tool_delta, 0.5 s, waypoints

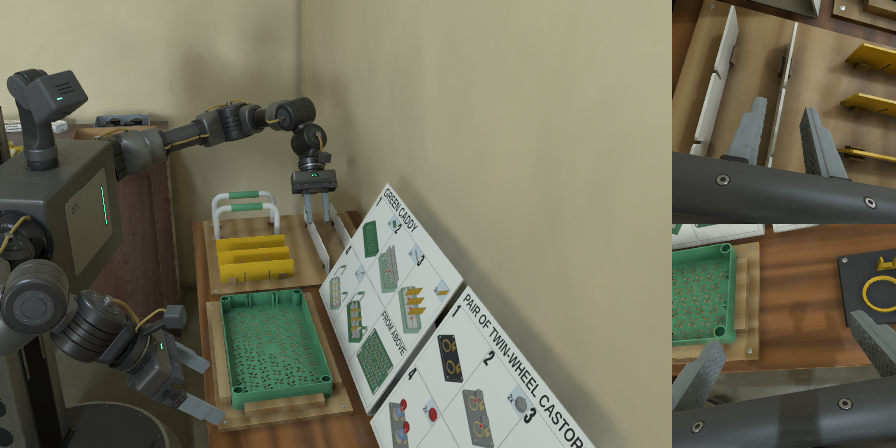R -174 655 774, 67 70 25, 35 0 -94, 110. L -24 705 1485, 15 76 -63, -97 0 -23, 31. Base. Camera 1606, 1 44 90, 100 -3 0

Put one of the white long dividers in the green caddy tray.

L463500545499500501500 B500500500
